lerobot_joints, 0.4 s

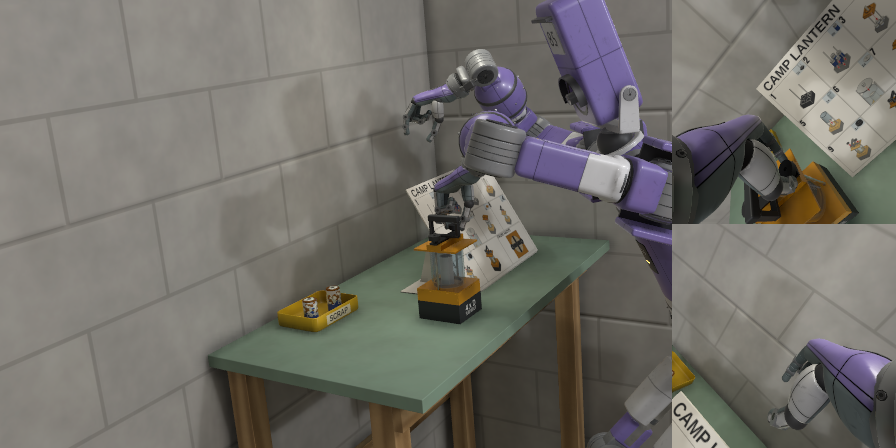R joints 113 79 -35 119 -115 98 -136, 465 -394 381, 32 -11 -94, 89 -30 34, 28, tips 16 17 124, 15 77 126, 6 44 74, -10 40 66. L joints 140 3 -91 109 71 -78 68, 418 -152 199, 11 14 -98, -78 63 0, 11, tips 16 -28 124, 15 -63 124, 7 -44 71, -10 -40 62. Torso joints 388. Base. Camera 588 1597 643, 5 -97 -23, -99 -3 -11
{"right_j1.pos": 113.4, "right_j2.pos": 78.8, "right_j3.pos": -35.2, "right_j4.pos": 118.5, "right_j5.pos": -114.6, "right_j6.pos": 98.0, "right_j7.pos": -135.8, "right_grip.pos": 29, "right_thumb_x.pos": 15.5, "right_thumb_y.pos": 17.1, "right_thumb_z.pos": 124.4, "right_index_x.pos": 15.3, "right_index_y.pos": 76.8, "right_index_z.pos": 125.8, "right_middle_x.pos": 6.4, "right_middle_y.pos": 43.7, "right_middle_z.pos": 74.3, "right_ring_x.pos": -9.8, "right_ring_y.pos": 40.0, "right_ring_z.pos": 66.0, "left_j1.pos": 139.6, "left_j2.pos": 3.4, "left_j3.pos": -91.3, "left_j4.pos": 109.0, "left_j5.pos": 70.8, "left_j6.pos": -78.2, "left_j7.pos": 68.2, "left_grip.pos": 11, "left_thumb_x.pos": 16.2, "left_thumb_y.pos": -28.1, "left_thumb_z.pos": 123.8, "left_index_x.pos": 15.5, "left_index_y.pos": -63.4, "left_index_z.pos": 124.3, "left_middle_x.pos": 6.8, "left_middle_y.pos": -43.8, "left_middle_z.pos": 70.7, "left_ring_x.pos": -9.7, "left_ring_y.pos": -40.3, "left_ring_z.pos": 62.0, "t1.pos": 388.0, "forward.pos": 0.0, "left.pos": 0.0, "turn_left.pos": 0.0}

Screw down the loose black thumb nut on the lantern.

{"right_j1.pos": 113.5, "right_j2.pos": 78.8, "right_j3.pos": -35.2, "right_j4.pos": 118.6, "right_j5.pos": -114.7, "right_j6.pos": 98.1, "right_j7.pos": -135.8, "right_grip.pos": 29, "right_thumb_x.pos": 15.6, "right_thumb_y.pos": 16.9, "right_thumb_z.pos": 124.4, "right_index_x.pos": 15.3, "right_index_y.pos": 76.9, "right_index_z.pos": 125.8, "right_middle_x.pos": 6.5, "right_middle_y.pos": 43.7, "right_middle_z.pos": 74.4, "right_ring_x.pos": -9.8, "right_ring_y.pos": 40.1, "right_ring_z.pos": 65.5, "left_j1.pos": 131.5, "left_j2.pos": 13.6, "left_j3.pos": -86.6, "left_j4.pos": 107.6, "left_j5.pos": 84.3, "left_j6.pos": -58.7, "left_j7.pos": 14.3, "left_grip.pos": 0, "left_thumb_x.pos": 15.2, "left_thumb_y.pos": -40.8, "left_thumb_z.pos": 120.8, "left_index_x.pos": 17.3, "left_index_y.pos": -52.3, "left_index_z.pos": 121.2, "left_middle_x.pos": 6.8, "left_middle_y.pos": -43.8, "left_middle_z.pos": 66.6, "left_ring_x.pos": -9.7, "left_ring_y.pos": -40.4, "left_ring_z.pos": 57.9, "t1.pos": 387.9, "forward.pos": 0.0, "left.pos": -0.1, "turn_left.pos": 0.0}
